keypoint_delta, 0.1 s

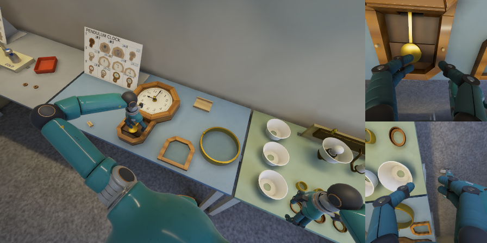R 475 705 95, 0 100 0, -47 0 -88, 47, tips 0 -33 145, 12 32 146, -12 32 146. L -194 827 517, 1 100 0, 91 0 -42, 50, tips 0 34 145, 12 -33 146, -12 -33 146. Base. Camera 907, 6 82 57, 100 -7 0

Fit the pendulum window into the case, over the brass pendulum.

R500500500t500500500i500500500m500500500 L551505470498499504511501494t500496500i500505500m500505500 B500500500
